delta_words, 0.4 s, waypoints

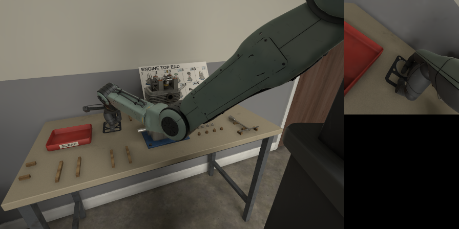R -307 459 769, 0 100 2, -30 -2 95, 7, tips 22 37 128, 24 75 130, 8 52 89, -13 48 80. Base. Camera 1218, -1 45 90, 100 1 0

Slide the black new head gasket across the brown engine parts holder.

R left 1 down 4 tipaway 0 open 1t500500500i500499500m500501501r500500500 B500500500
